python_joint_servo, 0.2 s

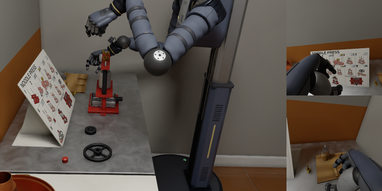R joints -1 18 -17 109 -3 -55 67, 529 -177 124, 33 40 -85, 85 -53 7, 28, tips 15 17 124, 15 76 126, 7 44 74, -10 41 66, -22 39 60. L joints 51 40 -38 130 40 -102 87, 508 142 403, 16 -39 -91, -93 -38 0, 18, tips 15 -24 124, 15 -70 125, 6 -43 74, -10 -40 66, -22 -39 59. Torso joints 785. Base. Camera 456 1421 738, -12 -90 -42, -99 9 9
right.servo_j([-0.018, 0.308, -0.294, 1.902, -0.048, -0.967, 1.172])
right.gripper.move(0.028)
right.move_thumb(0.015, 0.017, 0.124)
right.move_index(0.015, 0.076, 0.126)
right.move_middle(0.007, 0.044, 0.074)
right.move_ring(-0.010, 0.041, 0.066)
right.move_little(-0.022, 0.039, 0.060)
left.servo_j([0.892, 0.695, -0.666, 2.266, 0.699, -1.774, 1.511])
left.gripper.move(0.018)
left.move_thumb(0.015, -0.024, 0.124)
left.move_index(0.015, -0.070, 0.125)
left.move_middle(0.006, -0.043, 0.074)
left.move_ring(-0.010, -0.040, 0.066)
left.move_little(-0.022, -0.039, 0.059)
torso.move(0.785)
base.move(0.000, 0.000, 0.000)

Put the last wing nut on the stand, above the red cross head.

right.servo_j([0.038, 0.299, -0.293, 1.698, 0.023, -0.775, 1.200])
right.move_little(-0.021, 0.039, 0.060)
left.servo_j([0.890, 0.696, -0.665, 2.266, 0.699, -1.772, 1.511])
left.move_little(-0.021, -0.039, 0.059)
